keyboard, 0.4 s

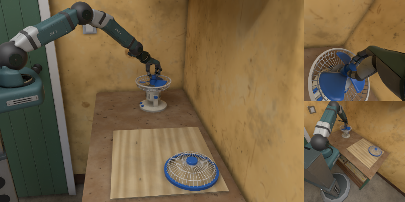R 13 575 1559, 5 99 13, 81 -12 57, 22, tips 14 29 124, 24 66 125, 6 66 124. Base. Camera 777, 0 43 90, 100 -1 0

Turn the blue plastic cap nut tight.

> d1 s2 i22 e30 j17 x1 thumb -2 -12 3 index 1 9 2 middle 0 7 1
